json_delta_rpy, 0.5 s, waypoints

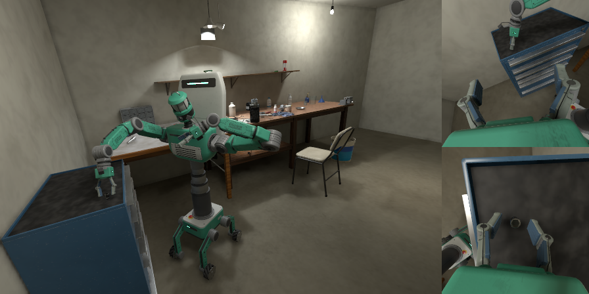R 699 -1 90, 28 27 -92, 68 -73 0, 50. L 389 252 302, 65 -62 -43, -70 -71 -2, 116. Base. Camera 1100 1031 621, -77 -55 -33, -56 83 -8

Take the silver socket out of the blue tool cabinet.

{"right": {"position": {"x": 1.2, "y": 0.8, "z": -3.7}, "rotation": {"roll": -0.1, "pitch": 0.1, "yaw": -0.5}, "grip": 0.09}, "left": {"position": {"x": -0.3, "y": -0.3, "z": 0.2}, "rotation": {"roll": 0.1, "pitch": -0.1, "yaw": 0.0}}, "base": {"forward": 0.1, "left": 0.0, "turn_left": 0.0}}
